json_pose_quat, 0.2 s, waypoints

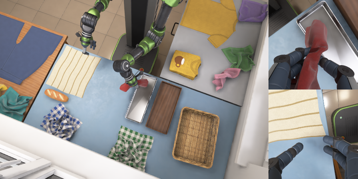R 381 -200 155, 14 0 -99, -98 14 -14, 40, tips 0 -29 146, 12 28 147, -12 28 147. L 478 177 129, -19 17 -97, 65 76 0, 0, tips 0 6 143, 12 -7 145, -12 -6 145. Base. Camera 784 273 1268, -22 -7 -97, -36 93 1
{"right": {"position": [0.381, -0.200, 0.155], "rotation": [0.052, -0.655, 0.752, -0.046], "gripper": 0.040, "thumb": [0.000, -0.029, 0.146], "index": [0.012, 0.028, 0.147], "middle": [-0.012, 0.028, 0.147]}, "left": {"position": [0.478, 0.177, 0.129], "rotation": [0.119, -0.346, -0.929, -0.046], "gripper": 0.000, "thumb": [0.000, 0.006, 0.143], "index": [0.012, -0.007, 0.145], "middle": [-0.012, -0.006, 0.145]}, "base": [0.000, 0.000, 0.000]}

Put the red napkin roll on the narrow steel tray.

{"right": {"position": [0.381, -0.200, 0.156], "rotation": [0.055, -0.658, 0.749, -0.050], "gripper": 0.039, "index": [0.012, 0.028, 0.146]}, "left": {"position": [0.476, 0.177, 0.113], "rotation": [0.114, -0.343, -0.931, -0.045], "thumb": [0.000, -0.009, 0.135], "index": [0.012, 0.005, 0.139], "middle": [-0.012, 0.006, 0.139]}}
